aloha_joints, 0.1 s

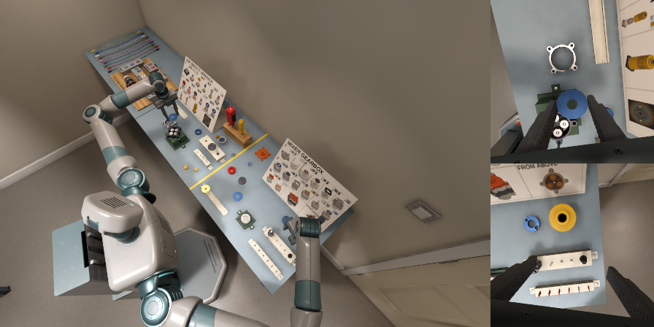R joints 101 43 -90 101 -80 96 -121, 602 -239 153, 0 0 -100, 0 -100 0, 128. L joints 81 105 -69 104 -85 101 -76, 323 701 141, 0 1 -100, 97 26 1, 56. Torso joints 640. Base. Camera 345 -317 1173, 20 45 -87, 91 -42 -1
[1.412, 1.837, -1.198, 1.810, -1.489, 1.766, -1.320, 0.43, 1.770, 0.753, -1.569, 1.767, -1.401, 1.678, -2.117, 1.00, 0.640, 0.000, 0.000, 0.000]

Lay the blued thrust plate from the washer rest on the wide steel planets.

[1.436, 1.888, -1.186, 2.000, -1.423, 1.783, -1.173, 0.40, 1.769, 0.753, -1.569, 1.767, -1.402, 1.676, -2.117, 1.00, 0.640, 0.000, 0.000, 0.000]
